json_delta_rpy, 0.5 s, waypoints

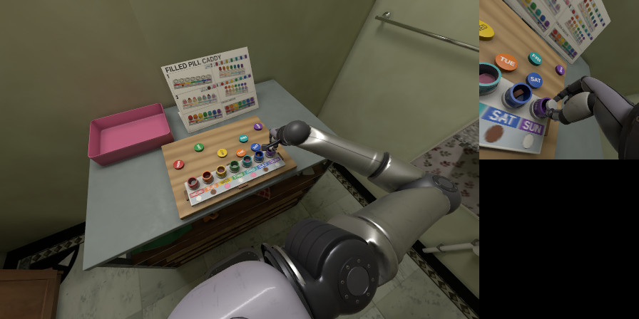R 428 -333 94, 2 0 -100, 95 -31 2, 9, tips 13 22 105, 13 52 106, 5 36 59, -8 35 53. Base. Head -26 55. Camera 115 -34 591, 51 -25 -82, -44 -90 0

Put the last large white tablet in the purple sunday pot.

{"arm": {"position": {"x": 3.3, "y": 0.8, "z": -5.5}, "rotation": {"roll": 0.1, "pitch": 0.1, "yaw": 0.0}, "grip": 0.00, "thumb": {"thumb_x": 0.1, "thumb_y": 3.2, "thumb_z": -0.9}, "index": {"index_x": 1.0, "index_y": -2.7, "index_z": -0.5}, "middle": {"middle_x": -0.1, "middle_y": 0.7, "middle_z": 0.7}, "ring": {"ring_x": 0.0, "ring_y": 0.0, "ring_z": -0.1}}, "base": {"forward": -0.1, "left": -0.1, "turn_left": 0.0}}
